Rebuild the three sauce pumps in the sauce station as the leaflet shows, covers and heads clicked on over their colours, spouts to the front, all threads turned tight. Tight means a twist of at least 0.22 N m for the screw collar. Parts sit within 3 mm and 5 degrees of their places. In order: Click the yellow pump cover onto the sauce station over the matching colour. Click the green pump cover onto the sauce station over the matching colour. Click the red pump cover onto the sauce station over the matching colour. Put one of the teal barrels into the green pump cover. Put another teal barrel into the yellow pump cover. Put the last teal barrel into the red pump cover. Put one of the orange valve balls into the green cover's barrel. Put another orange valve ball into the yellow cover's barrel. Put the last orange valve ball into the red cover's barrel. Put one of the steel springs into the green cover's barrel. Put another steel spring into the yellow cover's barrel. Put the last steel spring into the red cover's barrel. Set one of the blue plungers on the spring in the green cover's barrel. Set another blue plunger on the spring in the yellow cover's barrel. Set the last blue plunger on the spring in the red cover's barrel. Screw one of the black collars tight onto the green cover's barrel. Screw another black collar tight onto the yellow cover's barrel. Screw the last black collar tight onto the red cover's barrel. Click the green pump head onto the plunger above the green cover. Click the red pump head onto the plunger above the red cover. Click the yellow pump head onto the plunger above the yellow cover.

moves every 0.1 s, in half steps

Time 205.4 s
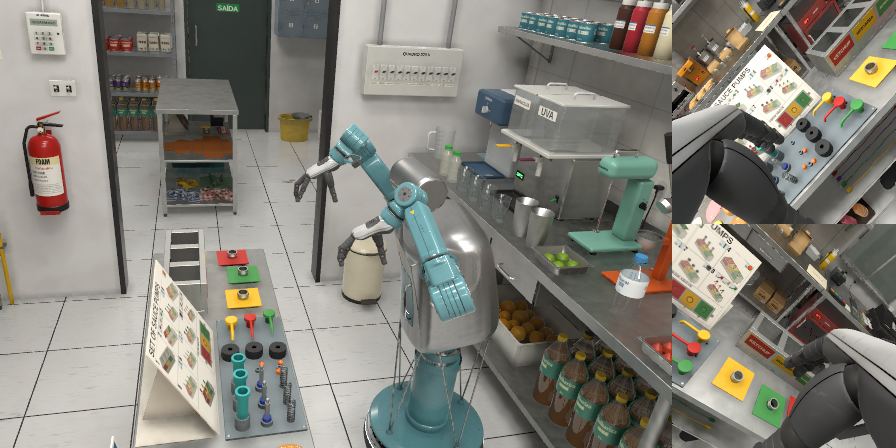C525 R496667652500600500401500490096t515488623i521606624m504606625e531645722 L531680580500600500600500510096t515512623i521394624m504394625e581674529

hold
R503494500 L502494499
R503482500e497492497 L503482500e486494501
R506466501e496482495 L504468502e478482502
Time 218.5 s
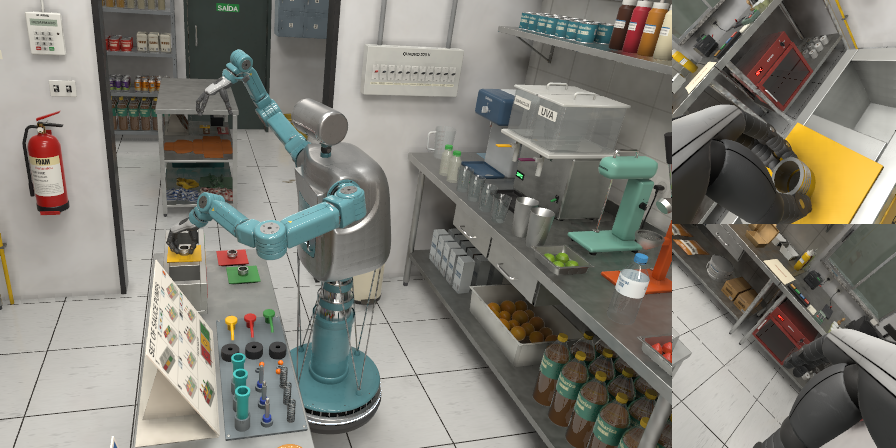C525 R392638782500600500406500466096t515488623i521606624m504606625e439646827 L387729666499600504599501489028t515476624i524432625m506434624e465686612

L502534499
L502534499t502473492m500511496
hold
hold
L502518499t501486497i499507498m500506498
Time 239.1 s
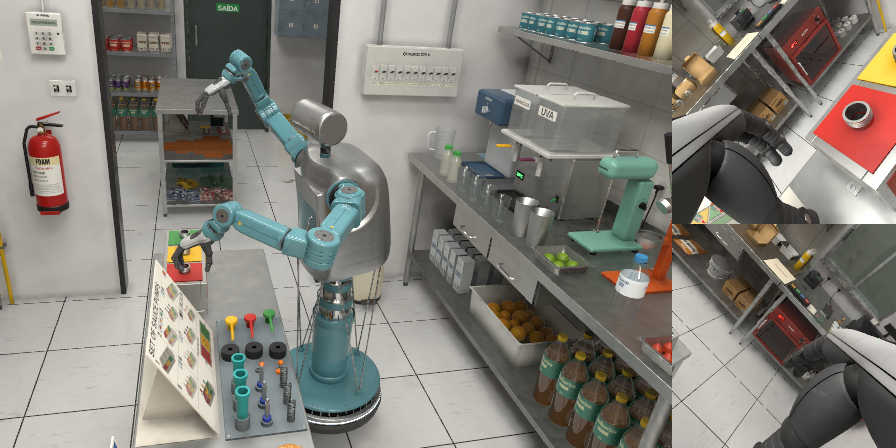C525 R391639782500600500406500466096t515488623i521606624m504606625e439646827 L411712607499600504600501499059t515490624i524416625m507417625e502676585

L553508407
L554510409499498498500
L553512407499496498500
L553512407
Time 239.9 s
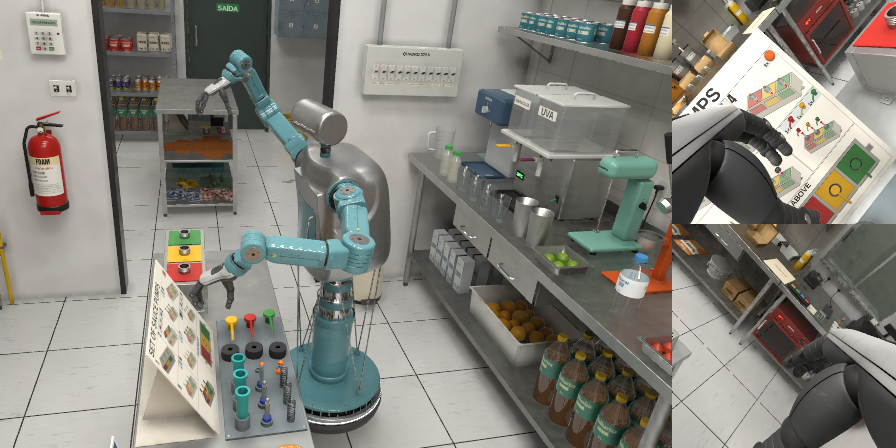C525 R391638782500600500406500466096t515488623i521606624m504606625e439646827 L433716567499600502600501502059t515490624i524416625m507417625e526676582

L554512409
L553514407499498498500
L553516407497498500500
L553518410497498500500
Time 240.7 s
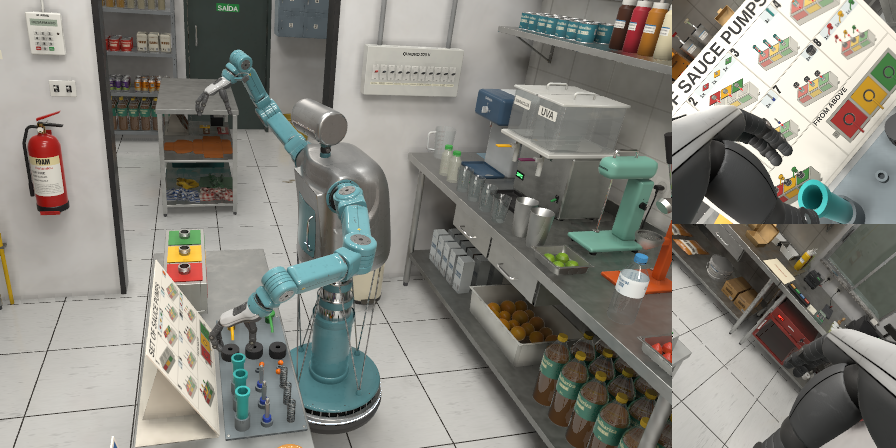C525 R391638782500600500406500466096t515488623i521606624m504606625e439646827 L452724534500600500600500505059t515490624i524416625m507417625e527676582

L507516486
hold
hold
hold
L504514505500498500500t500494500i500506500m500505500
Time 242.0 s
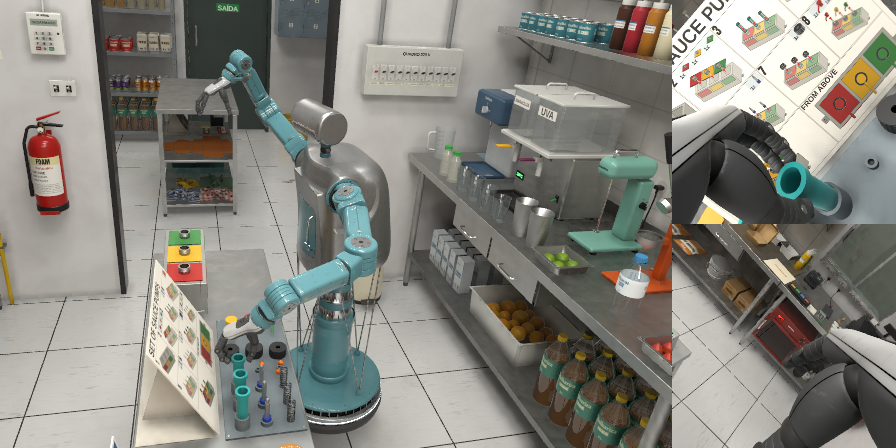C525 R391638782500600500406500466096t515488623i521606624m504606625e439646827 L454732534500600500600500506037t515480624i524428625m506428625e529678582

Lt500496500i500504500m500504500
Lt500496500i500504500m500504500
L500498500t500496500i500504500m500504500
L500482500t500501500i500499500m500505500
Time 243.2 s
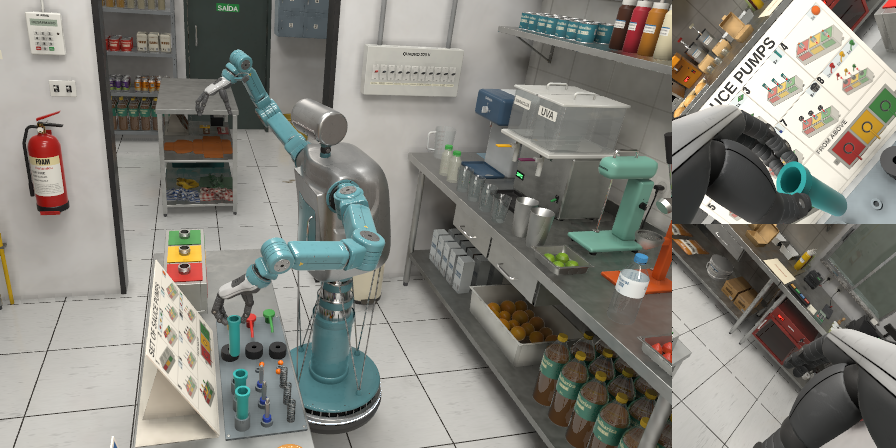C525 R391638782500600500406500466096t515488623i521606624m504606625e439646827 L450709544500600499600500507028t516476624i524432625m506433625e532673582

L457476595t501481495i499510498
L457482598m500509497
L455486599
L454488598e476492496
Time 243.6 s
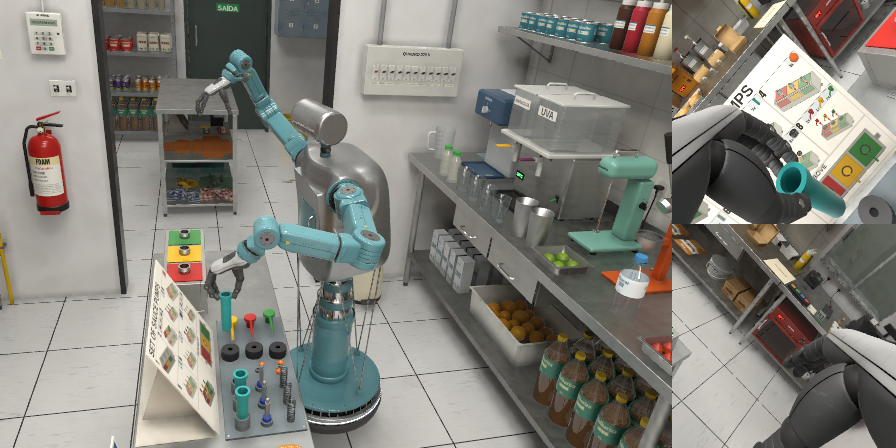C525 R391638782500600500406500466096t515488623i521606624m504606625e439646827 L439704567500600499600500507028t515475624i524432625m506433625e531673582

L454490598e472492497
L455490599e462500498
L455492599
L454492598
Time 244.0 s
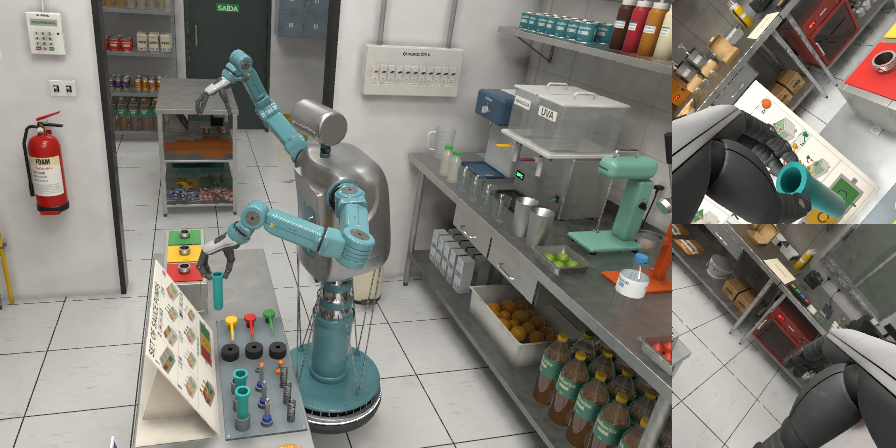C525 R391638782500600500406500466096t515488623i521606624m504606625e439646827 L431702586500600499600500507028t515475624i524432625m506433625e523672582

L454492598
L455490599
L455490599
L454490598e425490516
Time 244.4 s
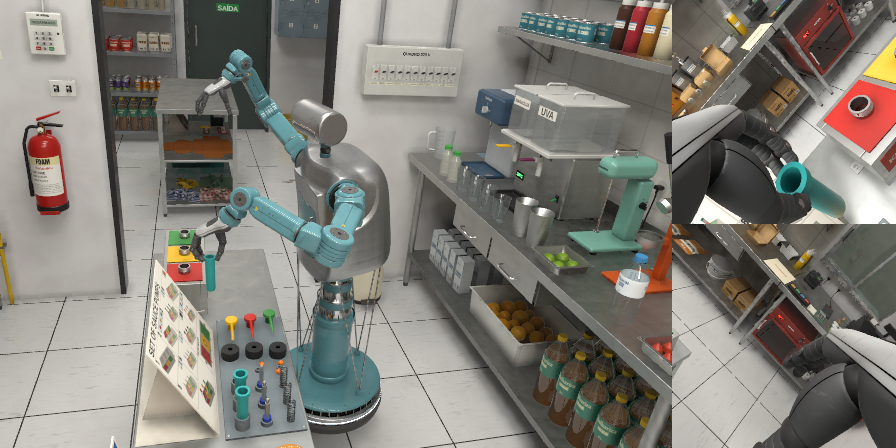C525 R391638782500600500406500466096t515488623i521606624m504606625e439646827 L420700609500600499600500507028t515475624i524432625m506433625e508673583

L454492598
L455492599
L455492599
L454490598
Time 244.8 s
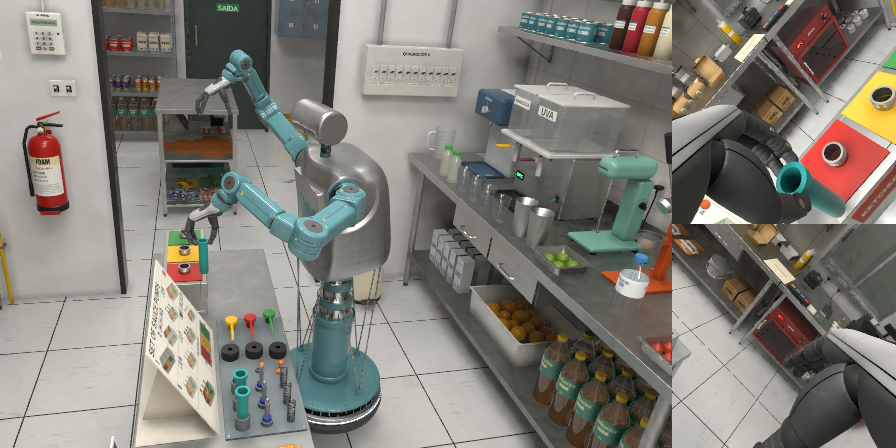C525 R391639782500600500406500466096t515488623i521606624m504606625e439646828 L410698631500600500600500507028t515475624i524432625m506433625e490671589

L454490598
L455492599
L455492599e425482560
L454492598e428478567
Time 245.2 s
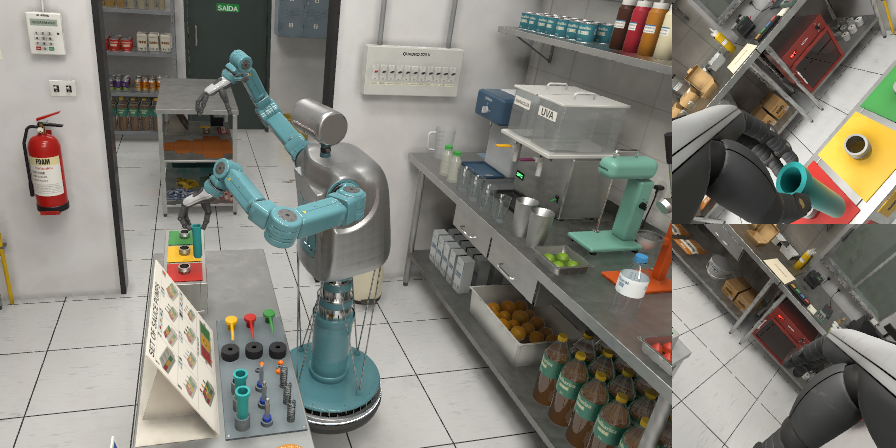C525 R391639782500600500406500466096t515488623i521606624m504606625e439646827 L402697649500600500600500507028t515475624i524432625m506433625e473668601

L454490598
L457492598
L457492598
L454494598
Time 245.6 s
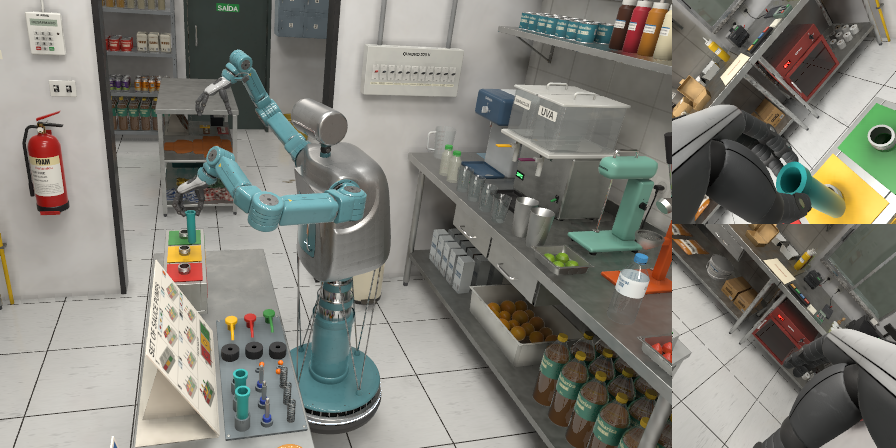C525 R391638782500600500406500466096t515488623i521606624m504606625e439646828 L391694673500600500600500507028t515475624i524432625m506433625e459665618

L454496598
L459498591e466488585
L466502578i498510497e476490574
L475510554e485496554
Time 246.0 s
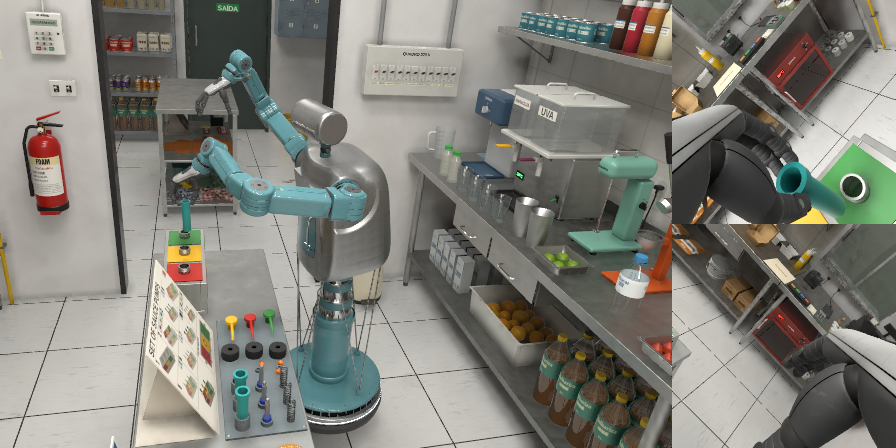C525 R391639782500600500406500466096t515488623i521606624m504606625e439646827 L382694692500600500600500507028t515475624i524432625m506433625e451663637

L484516534e493496532
L491510515e499496511
L498502504501500502500
hold
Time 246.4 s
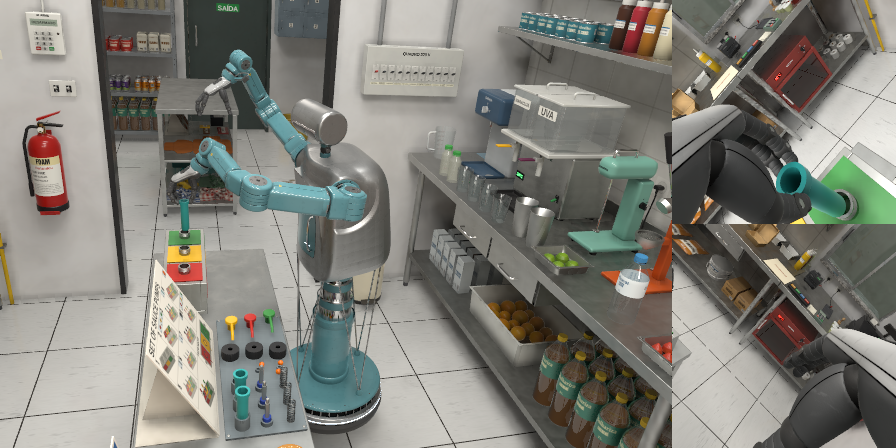C525 R391639782500600500406500466096t515488623i521606624m504606625e439646827 L380696697500600500600500506028t515475624i524432625m506433625e450662642

hold
L497504497504500502500
L495510494507500502500
L496512495
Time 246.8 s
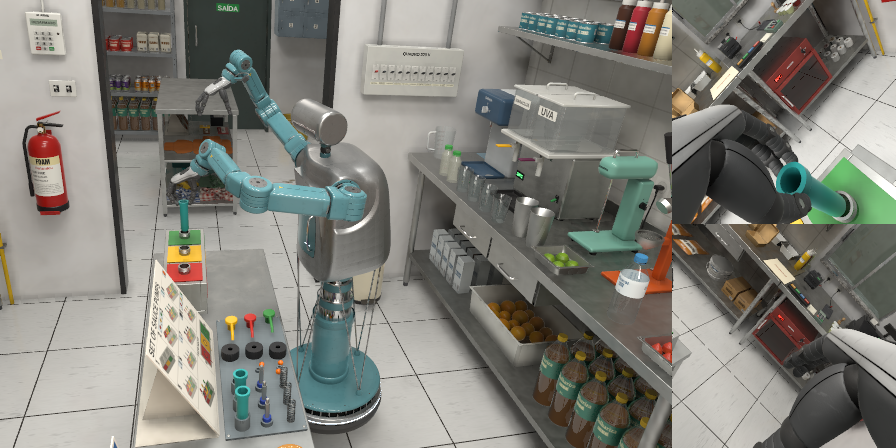C525 R391639782500600500406500466096t515488623i521606624m504606625e439646827 L379697696499600502600501507028t515475624i524432625m506433625e450663640

L497514500503500500500
L498516501501492502500
L500516500500484500500
L500512500500474500500e497486518
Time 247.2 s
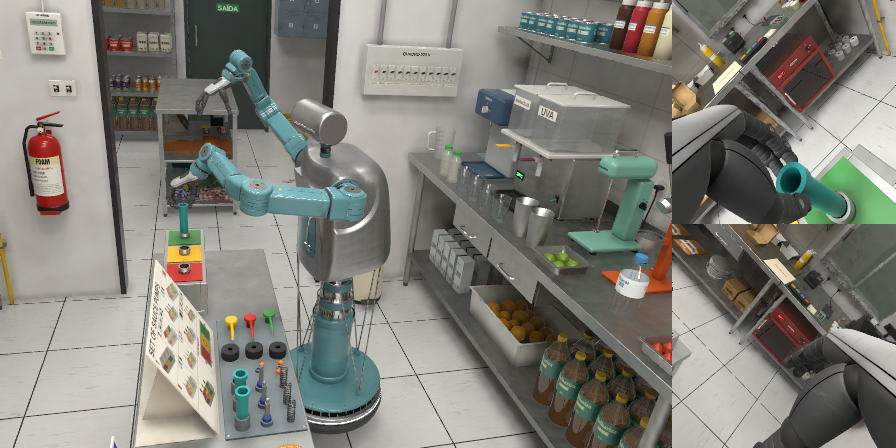C525 R391639782500600500406500466096t515488623i521606624m504606625e439646827 L379700696498600503599501512028t515475624i524432625m506433625e450665641

L500510500500466500500e499474521
L502506499500462500500
L500506500500464500500
L500504500500478500500
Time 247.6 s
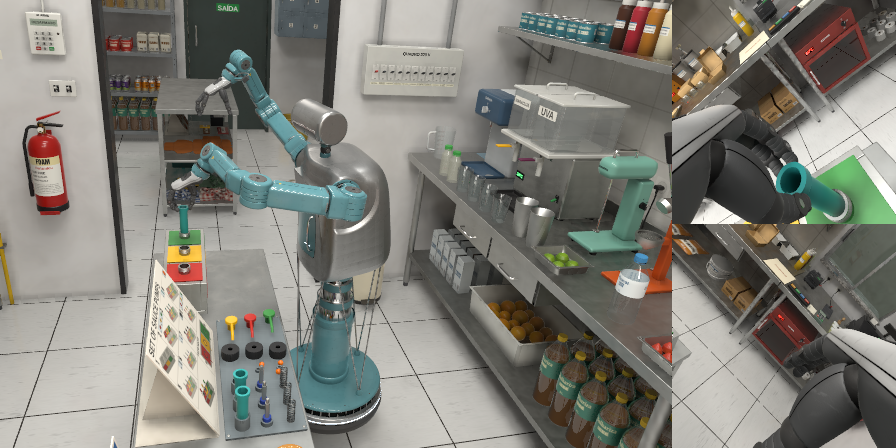C525 R391639782500600500406500466096t515488623i521606624m504606625e439646827 L379702696497600503593501537028t515475624i524432625m506433625e449662646

hold
hold
hold
L500528500
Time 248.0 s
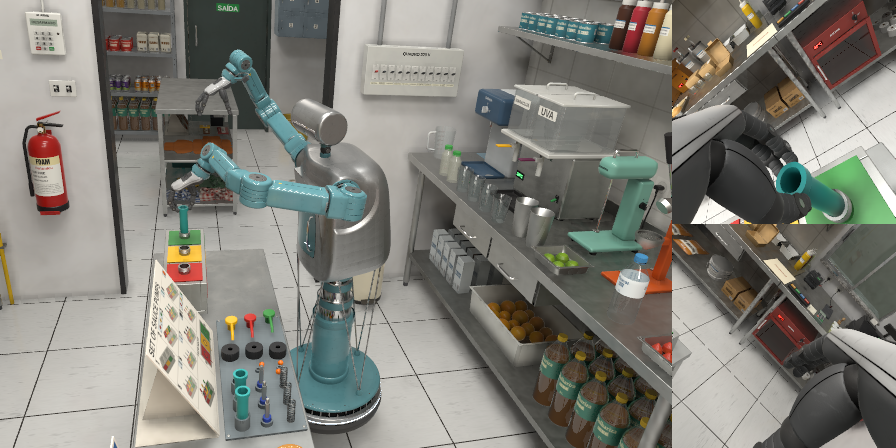C525 R391638782500600500406500466096t515488623i521606624m504606625e439646827 L379702696497600503591501540028t515475624i524432625m506433625e449662647

L501560502
L500582500
L500586500e496540501
L500572500
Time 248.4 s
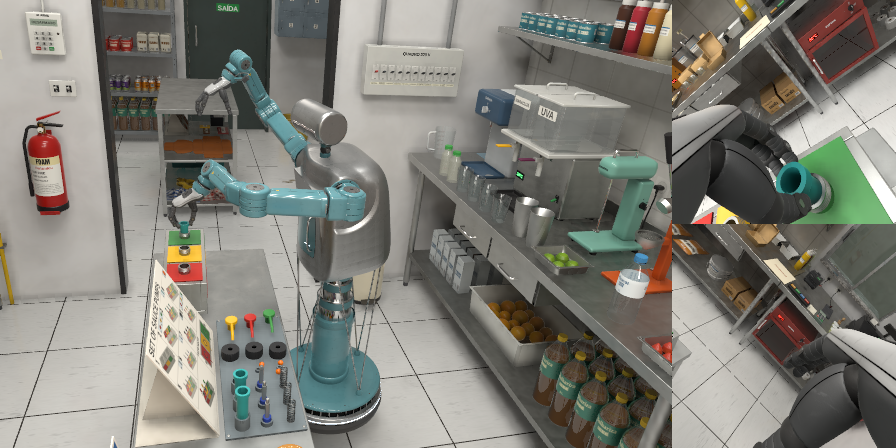C525 R391638782500600500406500466096t515488623i521606624m504606625e439646827 L379718696498600503592501540028t515476624i524432625m506433625e448670646

L500546500
L500522500
L500508500
hold
hold
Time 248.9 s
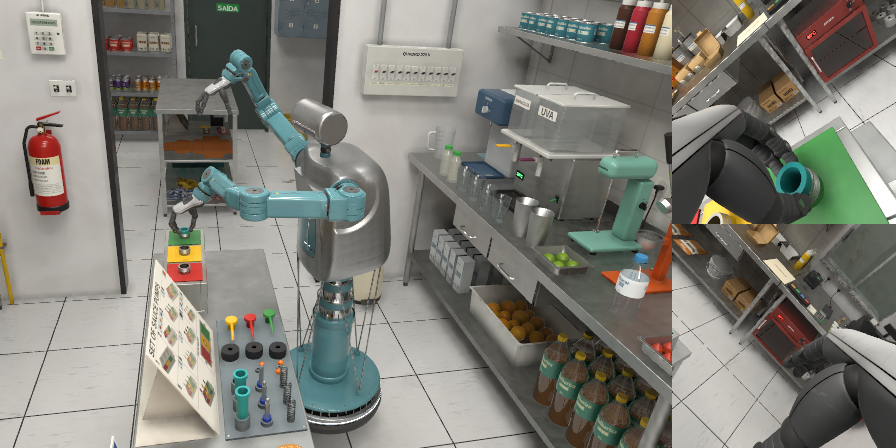C525 R391639782500600500406500466096t515488623i521606624m504606625e439646827 L379724696497600503592501540028t515476624i524432625m506433625e448673646

L500500500t501486497i498508498m500506498
L500498500t500495499i499503499m500502499
Lt500501500i500499500m500499500
Lt500501500
L500496500t500501500i500498500m500498500
L500492497t500502500i500498500m500498500
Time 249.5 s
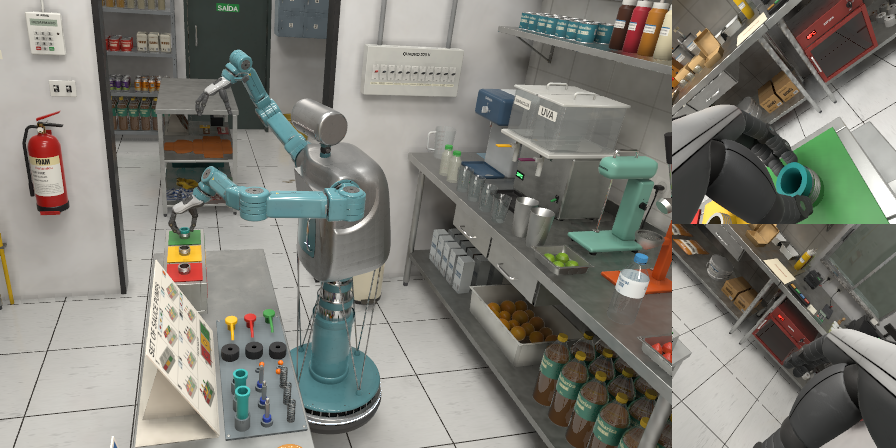C525 R391639782500600500406500466096t515488623i521606624m504606625e439646827 L379724696497600503592501540032t515478624i524431625m506432625e448673646

L504478492t500505500i500494500m500493500
L509466480499500498500t500511500i500489500m500488500
L521466454t500511500i500488500m500487500
L531474428
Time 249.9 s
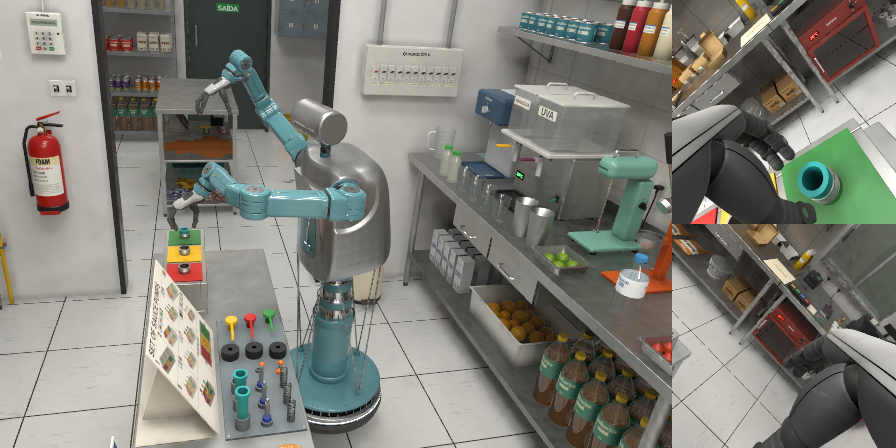C525 R391639782500600500406500466096t515488623i521606624m504606625e439646827 L382718691498600503592501540051t515487625i524421625m506421625e449670641

L540484407t500503500e532486404
L545490401e541486402
L547496399e549494402
L547500396499500498500e556500407
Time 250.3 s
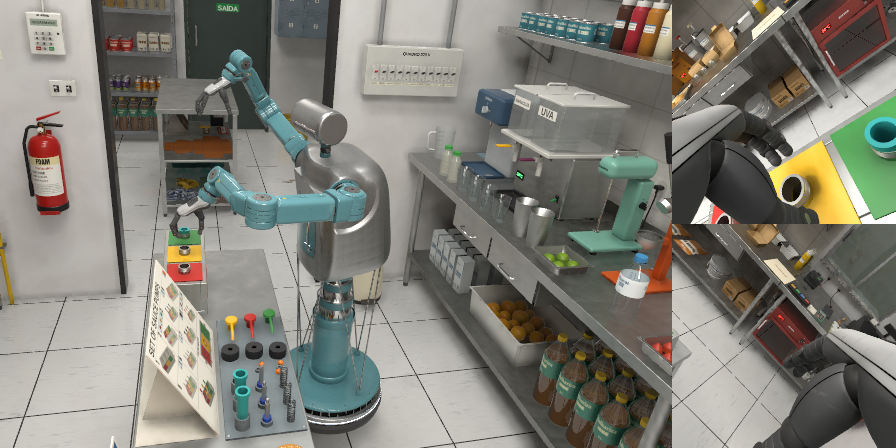C525 R391639782500600500406500466096t515488623i521606624m504606625e439646827 L390715671497600503592501540058t515490624i524417625m506417625e458668620

L547504396e562502412
L547504396e567500421
L545504398
L545504398
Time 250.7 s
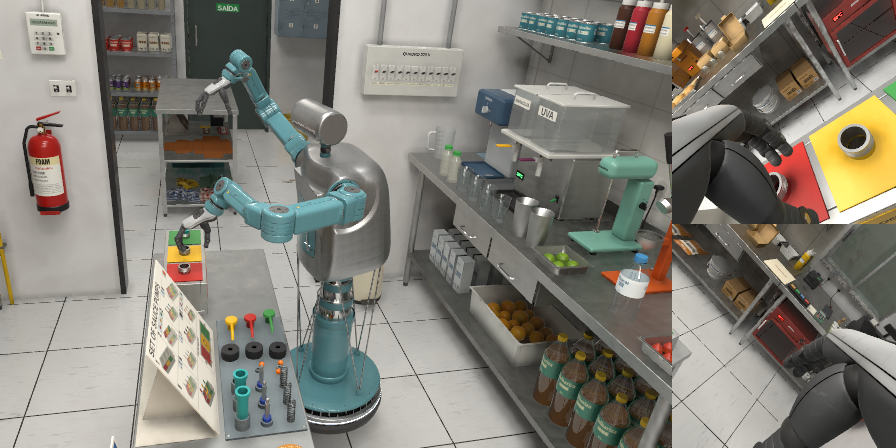C525 R391638782500600500406500466096t515488623i521606624m504606625e439646827 L399716651497600502592502540058t515490624i524417625m506417625e473668601

L547504396
L545504398499500498500
L545504398e590500452
L545504398e589498460
